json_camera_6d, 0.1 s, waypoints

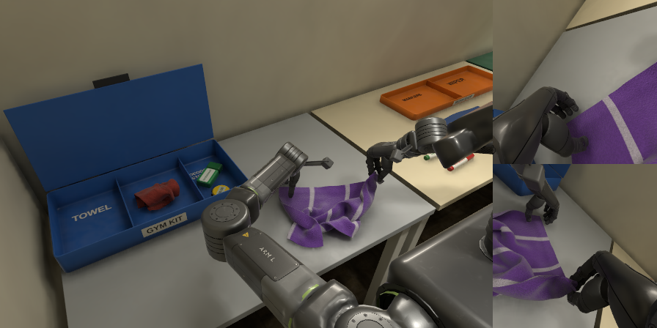R 380 35 1001, 3 77 64, -59 -50 63, 3, tips 11 33 124, 22 49 125, 4 53 127, -13 47 122, -28 49 109. L 142 75 1089, 2 78 62, -6 62 -78, 48, tips 15 -15 124, 21 -78 125, 4 -78 125, -12 -79 122, -28 -81 110. Base. Camera 777, -3 -77 -64
{"right": {"position": [0.380, 0.035, 1.001], "rotation": [-0.805, 0.393, -0.444, -0.593, -0.501, 0.631], "gripper": 0.003, "thumb": [0.011, 0.033, 0.124], "index": [0.022, 0.049, 0.125], "middle": [0.004, 0.053, 0.127], "ring": [-0.013, 0.047, 0.122], "little": [-0.028, 0.049, 0.109]}, "left": {"position": [0.142, 0.075, 1.089], "rotation": [0.998, 0.022, -0.059, -0.060, 0.621, -0.781], "gripper": 0.048, "thumb": [0.015, -0.015, 0.124], "index": [0.021, -0.078, 0.125], "middle": [0.004, -0.078, 0.125], "ring": [-0.012, -0.079, 0.122], "little": [-0.028, -0.081, 0.110]}, "base": [0.000, 0.000, 0.000]}

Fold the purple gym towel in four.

{"right": {"position": [0.381, 0.035, 1.002], "rotation": [-0.805, 0.393, -0.444, -0.593, -0.501, 0.631], "gripper": 0.000, "thumb": [0.019, 0.066, 0.110], "index": [0.018, 0.030, 0.116], "middle": [0.005, 0.041, 0.120], "ring": [-0.012, 0.047, 0.122], "little": [-0.028, 0.050, 0.109]}, "left": {"position": [0.142, 0.082, 1.094], "rotation": [0.998, 0.020, -0.056, -0.056, 0.623, -0.780], "gripper": 0.042, "thumb": [0.015, -0.019, 0.124], "index": [0.021, -0.074, 0.125], "middle": [0.004, -0.074, 0.125], "ring": [-0.012, -0.075, 0.122], "little": [-0.028, -0.079, 0.110]}, "base": [0.000, 0.000, 0.000]}
